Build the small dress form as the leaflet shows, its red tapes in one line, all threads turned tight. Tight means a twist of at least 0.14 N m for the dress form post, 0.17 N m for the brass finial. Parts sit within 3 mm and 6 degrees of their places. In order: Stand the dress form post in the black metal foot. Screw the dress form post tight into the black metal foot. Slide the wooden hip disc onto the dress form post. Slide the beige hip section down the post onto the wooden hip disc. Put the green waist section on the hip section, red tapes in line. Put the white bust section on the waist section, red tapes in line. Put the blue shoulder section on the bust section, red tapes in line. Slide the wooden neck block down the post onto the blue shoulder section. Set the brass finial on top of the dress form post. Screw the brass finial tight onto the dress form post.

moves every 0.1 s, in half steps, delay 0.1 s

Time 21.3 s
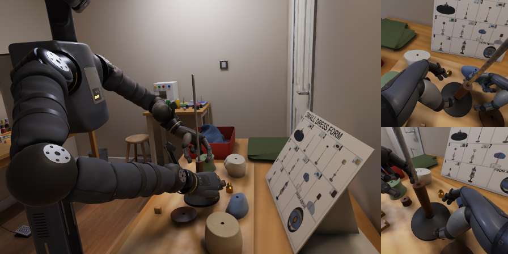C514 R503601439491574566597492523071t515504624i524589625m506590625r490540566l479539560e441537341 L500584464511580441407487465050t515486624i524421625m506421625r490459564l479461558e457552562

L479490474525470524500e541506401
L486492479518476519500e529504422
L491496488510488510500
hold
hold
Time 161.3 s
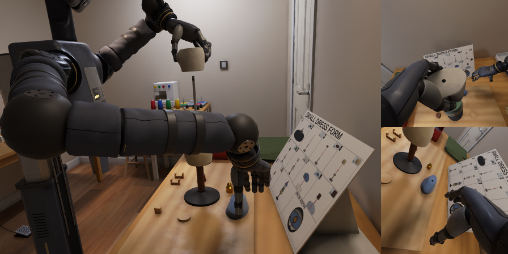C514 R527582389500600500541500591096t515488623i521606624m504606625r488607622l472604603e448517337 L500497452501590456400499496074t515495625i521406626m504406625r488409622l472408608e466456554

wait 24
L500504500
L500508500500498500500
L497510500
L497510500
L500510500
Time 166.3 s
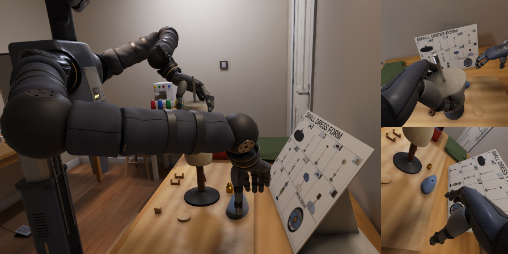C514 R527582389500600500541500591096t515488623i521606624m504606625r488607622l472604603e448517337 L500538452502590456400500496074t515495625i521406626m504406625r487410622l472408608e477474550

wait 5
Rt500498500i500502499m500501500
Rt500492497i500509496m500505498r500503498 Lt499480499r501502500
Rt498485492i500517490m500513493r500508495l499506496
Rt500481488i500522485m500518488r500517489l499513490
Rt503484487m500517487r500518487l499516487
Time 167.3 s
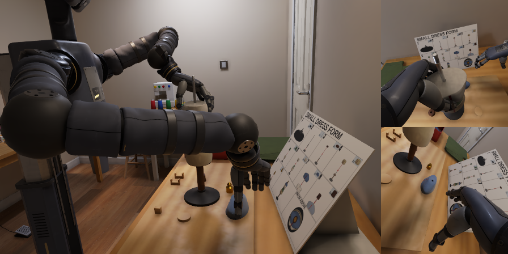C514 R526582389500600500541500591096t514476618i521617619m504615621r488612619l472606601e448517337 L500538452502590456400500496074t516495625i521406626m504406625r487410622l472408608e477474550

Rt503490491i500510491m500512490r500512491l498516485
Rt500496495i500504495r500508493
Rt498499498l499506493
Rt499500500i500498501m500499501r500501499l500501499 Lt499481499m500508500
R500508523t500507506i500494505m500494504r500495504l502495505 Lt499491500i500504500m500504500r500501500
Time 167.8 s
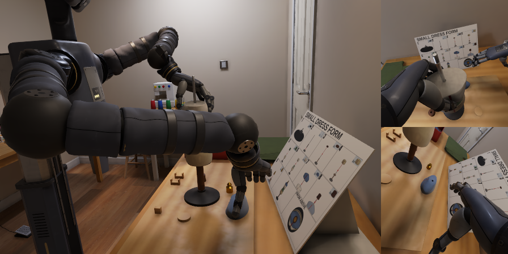C514 R526582389500600500541500591096t515464607i521629608m504630609r488630605l470624584e448517337 L500538452502590456400500496074t515495625i521406626m504406625r487410622l472408608e477474550

R503520557t500506506i500494505m500494505l501495505 Lt500501500i500499500m500499500r500499500
R503532590t500504504i500493505m500495504r500495504l501496504 Lt500501500i500498500m500498500r500498500l500498499
R504536608t500502502i500495504m500495504r500495504l501499502 Lt500502500i500498501m500497500r500497500l500497499
R503538612t500502501m500496503 Lt500503500m500496500r500496500l500496498
R504538608t500502501l501498502e549524544 Lt500511500i500494499m500492500r500488500l499490495
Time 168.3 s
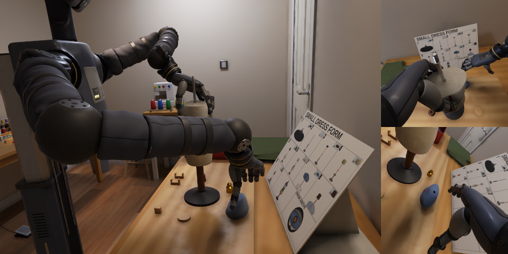C514 R527590412499600500541500591096t515471613i521620615m504621616r488622612l471619590e458524345 L500538452501590456400499496082t515499625i521401626m504402625r487406622l473406607e477474550

R502532594t500503501 L497490520503500500500t500513498i500493498r500489500l499491495
R502524574t500502501i500497501m500499500l500499501 L496476552506500499500t500509498i500492497e470480550
R500514547i500499500 L496484582508502499500t500503499i500496498e456484572
R497504520i500501499 L497514600513504500500i500499500e453502583
Ri500502499m500501500 L502546601514504501500i500502501e459520574
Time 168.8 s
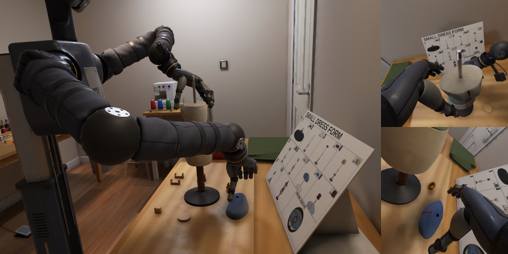C514 R528596429500600500541500591096t515474614i521618616m504620616r488621613l472617592e466527353 L500536466502592461400500497096t515511623i521394624m504396625r487395622l472401605e471472560

L505568591516504502500
L507582585517502500500
R501502498 L508588583517502500500
L506588582517504500500e476542539
L506588582516504499500e475540534
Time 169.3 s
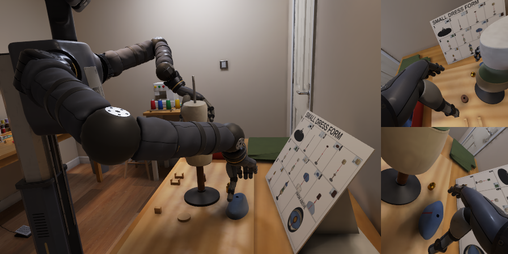C514 R528596429500600500541500591096t515474614i521620615m504621616r488621613l472617592e466527353 L502559494500597477400500500096t515511623i521396625m504396625r487395622l472400605e461484579

L507584578514504501500e470554540
L505580574514502501500e470560537
L505568564513502500500e470552533
L505554551508502499500e472548524
L503534532506500499500
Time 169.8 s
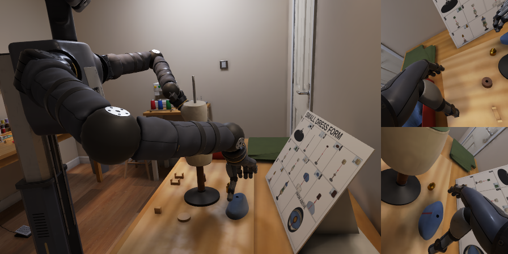C514 R528596429500600500541500591096t515474614i521620615m504621616r488621613l472617592e466527353 L503578512499599487400500503096t515511623i521396625m504396625r487395622l472400605e455496587

L500514513503500500500
hold
hold
R500504500
R499522502500498500500
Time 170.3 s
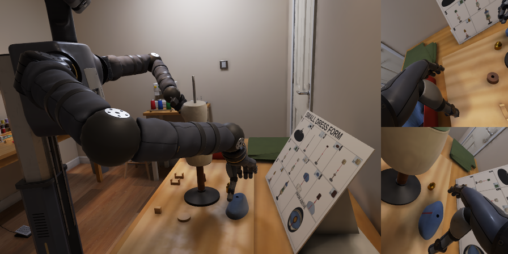C514 R528596429500600500541500591096t515474614i521620615m504621616r488621613l472617592e466528353 L503582515499599489400500503096t515511623i521396625m504396625r487395622l472400605e452499589

R499540502500496500500
R502550501
R502552501
R500544500500498500500e500514513
R499532502
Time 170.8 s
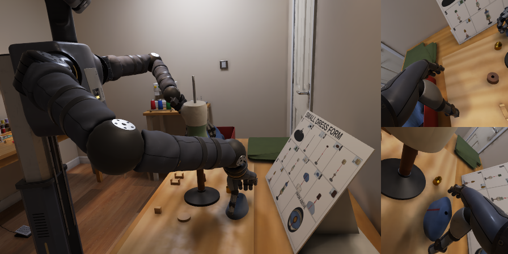C514 R528608430499600500539500592096t515474614i521620615m504621616r488621613l472617592e466533356 L504582515499599489400500503096t515511623i521396625m504396625r487395622l472400605e452499589

R500516500
hold
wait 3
Rt500503502i500496503m500496503r500496503l500497503
Rt500511507i500489508m500489508r500489507l500490508
Rt500506504i500499501m500499500r500495504l500495504
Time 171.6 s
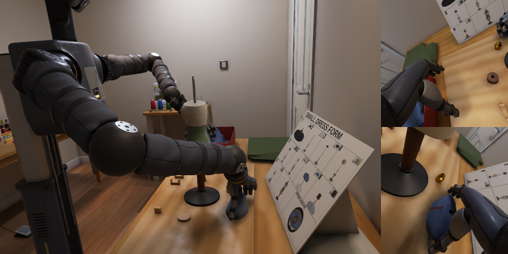C514 R528611430500600500539500592096t515475616i521618617m504618618r488619614l471616594e466534357 L503582515499599489400500503096t515511623i521396625m504396625r487395622l472400604e452499589

Rt500506502i500498499m500500498r500497502l500497502
Ri500497499
Rt500504501i500493502m500497502r500496502l500497502
Rt500505502
Rt500505502i500497502m500497502
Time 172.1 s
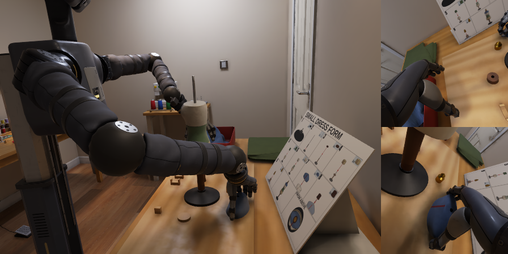C514 R528611430500600500539500592096t515483619i521612620m504615619r488612619l471609599e466534357 L504582515499599489400500503096t515511623i521396625m504396625r487395622l472399604e452499589

Ri500499500
Rt500504501i500499500m500498501r500499501l500499501
Rt500504501m500497501
Ri499498501
hold
Ri499497501m501496501 Ll500498499
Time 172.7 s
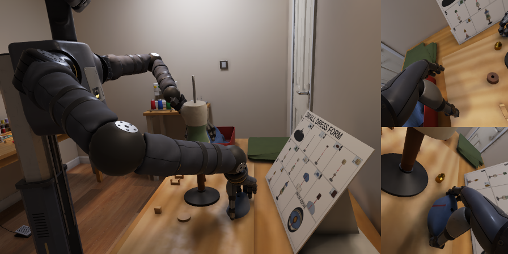C514 R528611430500600500539500592096t516486621i521612620m503615620r488609621l471607600e466534357 L503582515499599489400500503096t515511623i521396625m504396625r487395622l472399604e452499589

Rl500499501
hold
hold
R498472499
R497442500t498502500
R496414499501498498500
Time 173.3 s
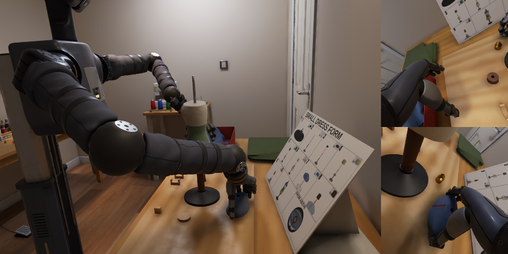C514 R528607430500600500539500592096t516486621i521611620m504614620r488609621l471606601e466532355 L504582515499599489400500503096t515510623i521396625m504396625r487395622l472397603e452499589

R493396500500492500500
R488386499500482500500e501448478
R483384500500472500500
R480384500499468502500
R479384502499470502500
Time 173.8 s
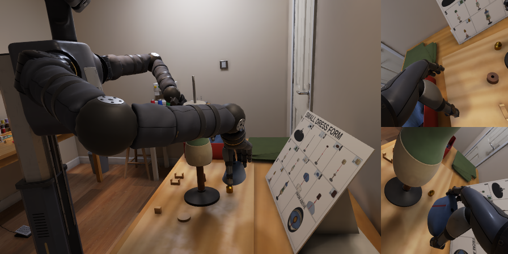C514 R525577429501600500523500597096t515486620i521611620m504614620r488609621l471606601e466519350 L503582515499599489400500503096t515510623i521396625m504396625r487395622l472397603e452499589

R477382500502476501500
R477382500502484501500e503452492
R478384499499488502500t500501501m501495502
R478386499499490502500
R479386502
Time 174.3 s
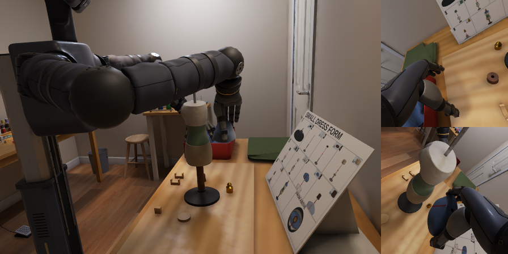C514 R519548429500600500506500600096t515486620i521611620m504614621r488609621l471606601e466510349 L503582514499599489400500503096t515510623i521396625m504396625r487395622l472397603e452499589

R479384502502496501500
R477384500502494501500e508450509
R476386505
R469394522499496502500
R462408544499494502500
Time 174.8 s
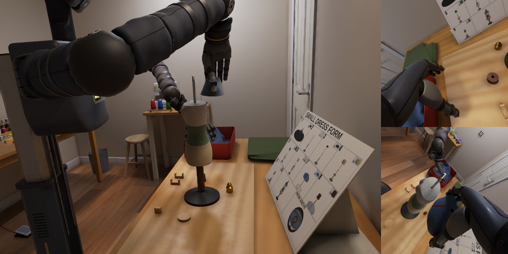C514 R513516430500600501501499600096t515485621i521611620m504614621r488609621l471606601e468497350 L504581514499599489400500503096t515510623i521396625m504396625r487395622l472397603e452499589

R460442567500492500500
R460478580500492500500
R467500575500494500500e525486534
R475506556500494500500e518488526
R486506529
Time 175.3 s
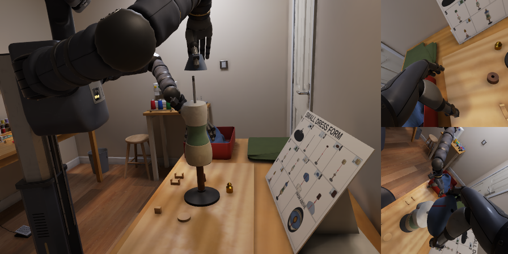C514 R503503447500600500495500600096t515485621i521611620m504614621r488609621l471606601e476490360 L504582515499599489400500503096t515510623i521396625m504396625r487395622l472397603e452499589

hold
R500500500
R500500500i499499501m502497501
hold
R498502499502496501500
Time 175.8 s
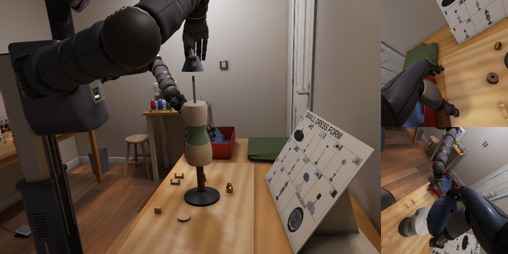C514 R501504451500600500493500600096t515485621i521611620m504614621r488609621l471606601e477489362 L503581514499599489400500503096t515510623i521396625m504396625r487395622l472397603e452499589

R498506499503492500500
R498506499504490498500
R498506499503488500500
R498506499501488498500
R498506499501490498500
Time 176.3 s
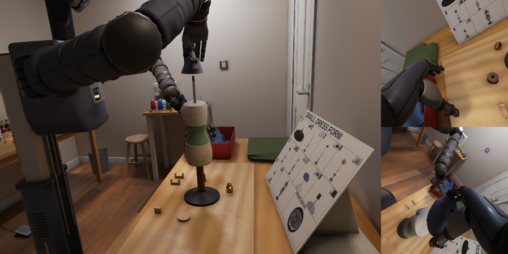C514 R501505451500600503486497599096t515485621i521612621m504614621r488609621l471606601e478491362 L503581514499599489400500503096t515510623i521396625m504396625r487395622l472397603e452499589

R498508499
R500510500
R500510500
R498510499
R498510499
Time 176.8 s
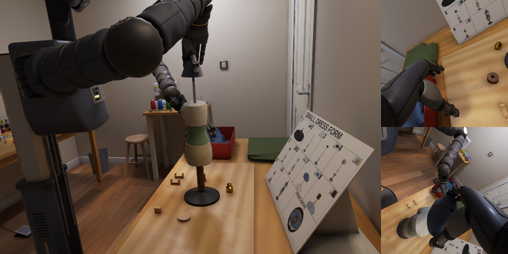C514 R501508451500600503481497598096t515485621i521612621m504614621r488609621l471606601e478493362 L503582515499599489400500503096t515511623i521396625m504396625r487395622l472397603e452499589

hold
hold
hold
R500520500i499498501m500496501
R500544500
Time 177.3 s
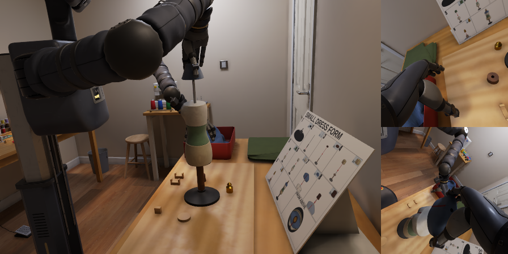C514 R500509451500600503481497598096t515485621i521612621m504614621r488609621l471606601e478494361 L504582515499599489400500503096t515510623i521396625m504396625r487395622l472397603e452499589

R500556500
R499558502t500504501i499496501m501494501r500498501l500499501e494524491
R500554500e493520490
R498546499
R499534502
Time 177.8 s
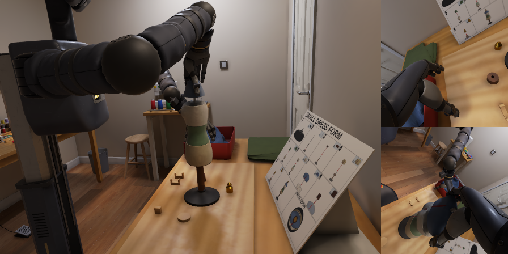C514 R501525451500600503481497598096t515486621i521611621m504614621r488607621l471605602e476502358 L504582514499599489400500503096t515510623i521396625m504396625r487395622l472397603e452499589

R499522502
R498512499
hold
hold
hold
